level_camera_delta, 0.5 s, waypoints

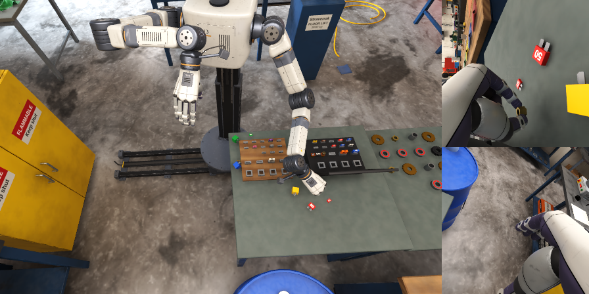R -111 639 524, 0 100 0, -22 0 -98, 96, tips 15 -12 123, 21 106 124, 4 106 125, -13 107 122, -28 104 102. L 411 1097 408, 51 82 27, -46 0 89, 1, tips 15 -36 124, 16 -60 125, 6 -44 66, -10 -40 59, -21 -40 54. Base. Camera 2019, -3 86 50, 100 4 0

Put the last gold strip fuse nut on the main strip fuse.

R500500500 L452474473499499499499t501495499i501506498m500500499r499499499l500499499 B500500500
